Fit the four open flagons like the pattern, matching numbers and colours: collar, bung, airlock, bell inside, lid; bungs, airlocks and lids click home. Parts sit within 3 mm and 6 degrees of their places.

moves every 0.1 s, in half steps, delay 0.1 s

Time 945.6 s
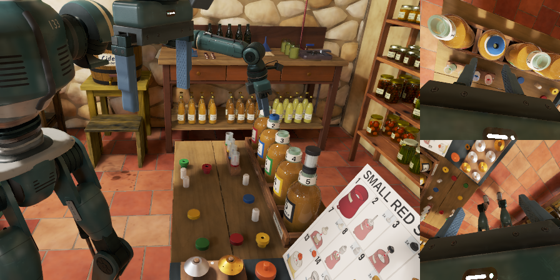C527 R482539363500600500450500413110e412503343 L546608518526596505518501402050e465543548

L404540494498500502500
L406544494
L408548496
L410548496
L412550495
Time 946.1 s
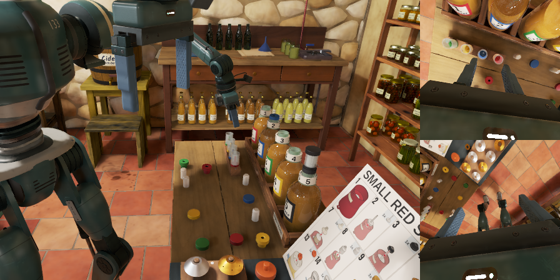C527 R482540363500600500450500413110e412503343 L520620517526596505518500402050e454532555

L414552493
L416554495
L416556495e491500505
L416558495498500502500
L420560494
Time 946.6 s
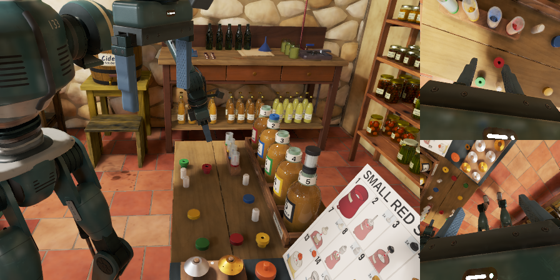C527 R482540363500600500450500413110e412503343 L497635515526596505518500402050e451530557

L422564496
L426564496
L444554497
L464542497
L484524500
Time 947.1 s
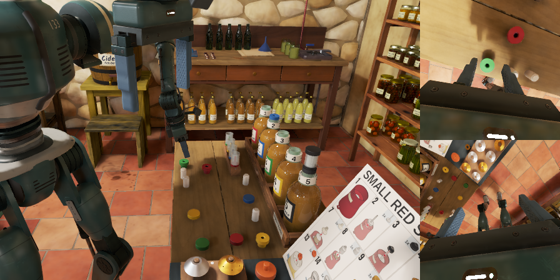C527 R482540363500600500450500413110e412503343 L480650514526597505518500402050e455537555

hold
hold
hold
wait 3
L502498500
hold
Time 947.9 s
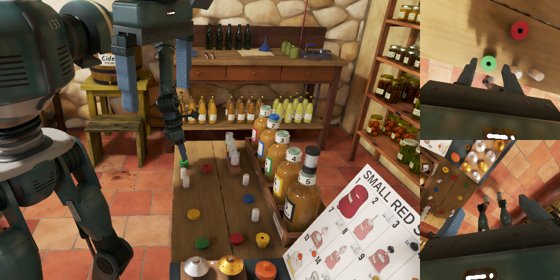C527 R482540363500600500450500413110e412503343 L480651514526597505518500402050e456537555

L500500500
hold
L500504500
L500516500
L498528502
L498532502
